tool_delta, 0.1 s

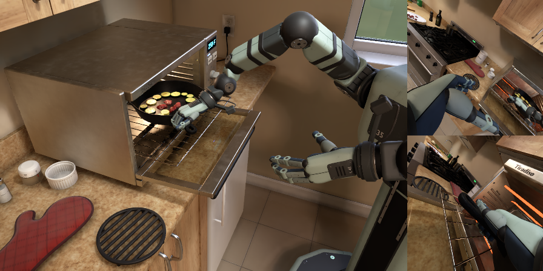R -65 574 835, -26 94 -21, -90 -32 -30, 0, tips 53 83 64, 19 43 68, 4 42 66, -10 44 69. L 173 369 487, -35 27 90, 85 -32 42, 81, tips 13 10 103, 18 -89 104, 3 -89 105, -11 -90 102. Camera 1621, 0 57 82, 100 1 0

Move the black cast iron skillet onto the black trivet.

R494502502498484493500t501497504i500499497m500500497r500499497 L500499500
